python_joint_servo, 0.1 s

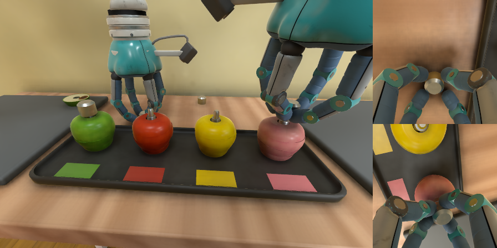R joints 111 48 -96 133 91 -71 167, 332 -126 74, 17 -7 -98, 46 -88 14, 12, tips 0 -7 119, 15 0 122, 0 18 124, -8 0 120. L joints 97 35 -92 94 -82 71 -64, 451 71 16, 0 -1 -100, -77 -64 0, 23, tips 0 18 124, 19 0 123, 0 -19 123, -20 0 124. Torso joints 388. Base. Head -2 30. Camera 168 -3 154, 86 -3 -50, -3 -100 0
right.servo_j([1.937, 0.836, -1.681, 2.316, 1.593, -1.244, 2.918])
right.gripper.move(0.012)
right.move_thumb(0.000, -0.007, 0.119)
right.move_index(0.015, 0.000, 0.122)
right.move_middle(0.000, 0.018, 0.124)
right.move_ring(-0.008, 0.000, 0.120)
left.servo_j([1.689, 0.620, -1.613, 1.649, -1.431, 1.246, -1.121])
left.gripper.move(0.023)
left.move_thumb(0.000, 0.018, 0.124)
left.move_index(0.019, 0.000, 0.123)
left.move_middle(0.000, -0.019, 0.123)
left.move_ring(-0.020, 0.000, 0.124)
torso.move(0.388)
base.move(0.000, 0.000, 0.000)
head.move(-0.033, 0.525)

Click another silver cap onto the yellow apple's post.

right.servo_j([1.929, 0.830, -1.688, 2.316, 1.578, -1.241, 2.925])
right.gripper.move(0.000)
right.move_thumb(0.000, 0.007, 0.109)
right.move_index(-0.016, 0.000, 0.099)
right.move_middle(0.000, -0.014, 0.103)
right.move_ring(0.014, 0.000, 0.104)
left.servo_j([1.688, 0.619, -1.613, 1.648, -1.433, 1.245, -1.122])
left.gripper.move(0.003)
left.move_thumb(0.000, 0.012, 0.124)
left.move_index(0.013, 0.000, 0.123)
left.move_middle(0.000, -0.013, 0.124)
left.move_ring(-0.014, 0.000, 0.124)
head.move(-0.030, 0.524)
